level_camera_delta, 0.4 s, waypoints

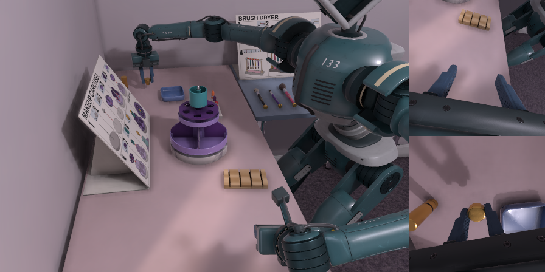R -253 632 1376, 0 100 2, 96 -1 28, 28. L 152 573 486, 0 64 77, 100 0 0, 70. Base. Camera 1441, 0 56 83, 100 0 0

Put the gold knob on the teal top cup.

R557414436499454499472 L500500500500500500500 B500500500
